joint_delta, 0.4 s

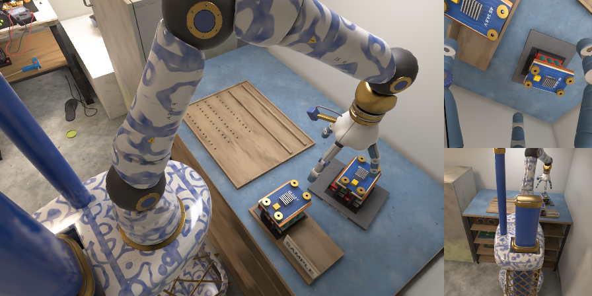R joints 3 21 -27 97 10 64 -31, 467 -189 1069, -1 0 -100, 100 -4 -1, 142, tips 0 -82 147, 71 41 147, -71 41 147. Torso joints 567. Base. Camera 16 -317 1597, 38 48 -79, 79 -61 2

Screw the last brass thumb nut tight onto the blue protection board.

done
